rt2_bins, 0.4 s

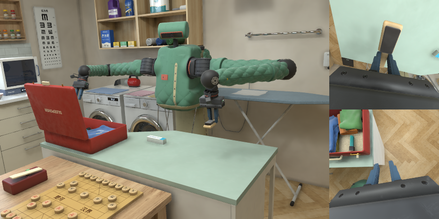R 546 -542 999, 49 9 -86, 18 -98 0, 27. L 589 552 979, -14 0 -99, 7 -100 -1, 19. Base. Camera 1809 1148 1375, -78 -57 -24, -58 81 -5

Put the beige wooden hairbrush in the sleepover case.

0 128 128 128 128 128 128 191 137 60 134 127 128 125 254 128 128 128
